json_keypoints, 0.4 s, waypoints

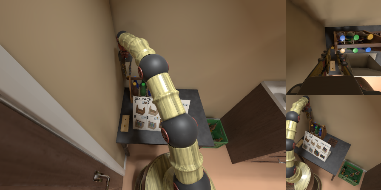R 789 167 1099, -1 0 -100, -20 -98 0, 22. Base. Camera 58 181 1763, 59 -11 -80, -18 -98 0
{"arm": {"points": [790.0, 167.0, 1219.3, 793.4, 187.8, 1099.3, 784.9, 146.8, 1099.2]}, "base": [0.0, 0.0, 0.000]}

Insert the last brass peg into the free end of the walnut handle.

{"arm": {"points": [628.2, 184.7, 1202.8, 632.6, 210.4, 1082.8, 622.0, 159.7, 1082.7]}}
